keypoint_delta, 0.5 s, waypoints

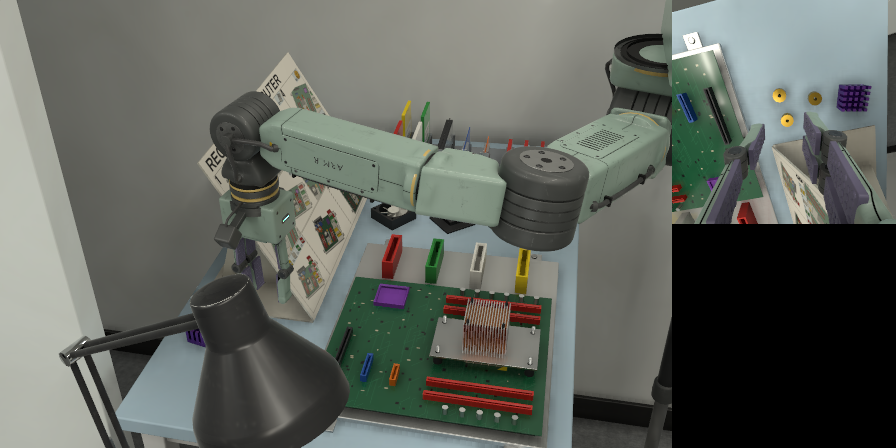R -132 690 927, 1 100 0, -89 0 46, 40. Base. Camera 809, -3 54 84, 100 5 0

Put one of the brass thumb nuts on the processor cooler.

R450572507497501498499500502 B500500500
